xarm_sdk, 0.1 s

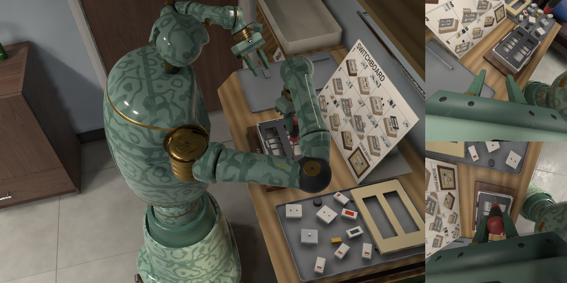R 415 -117 259, -1 1 -100, -93 -38 0, 28. L 407 216 216, 31 -59 -74, -88 -47 0, 44. Base. Camera 85 -1005 1242, 6 67 -74, 97 -21 -11
right.set_servo_cartesian([414.6, -116.6, 259.2, -180.0, 0.8, -67.9])
right.set_gripper_position(219)
left.set_servo_cartesian([407.0, 216.0, 216.2, -179.9, -42.0, -62.3])
left.set_gripper_position(342)
base.move(0.0, 0.0, 0.0)

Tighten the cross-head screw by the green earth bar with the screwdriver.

right.set_servo_cartesian([414.9, -116.2, 255.8, -180.0, 0.9, -67.9])
right.set_gripper_position(144)
left.set_servo_cartesian([407.0, 216.1, 216.1, -179.9, -42.0, -62.3])
base.move(0.2, -0.2, 0.0)
